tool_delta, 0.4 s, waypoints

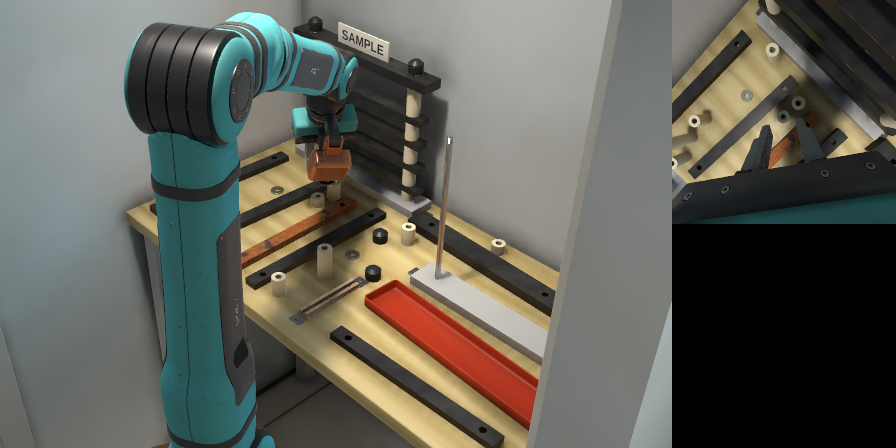R -23 835 1408, -6 95 32, 98 0 18, 34. Camera 945, 0 57 82, 100 0 0

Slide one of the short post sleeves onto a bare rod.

R487494560495504515500
